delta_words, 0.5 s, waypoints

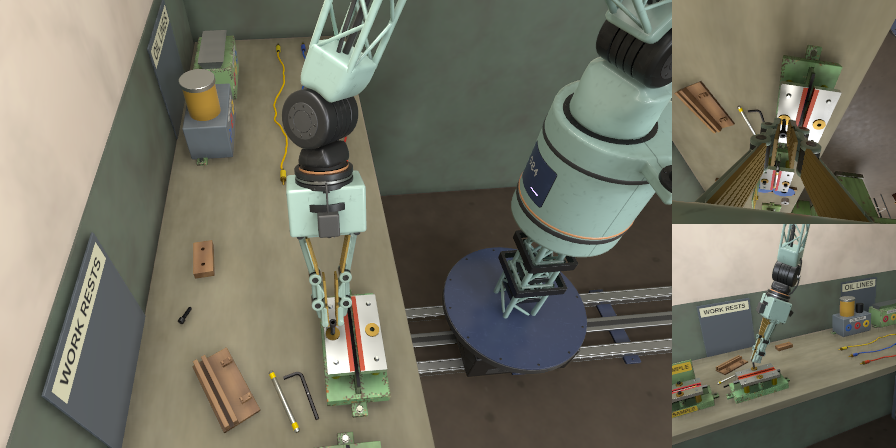R -4 726 410, 5 89 -44, 99 0 10, 12. Base. Camera 849, 0 77 64, 100 0 0

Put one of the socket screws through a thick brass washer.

R down 23 away 1 close 5 B500500500
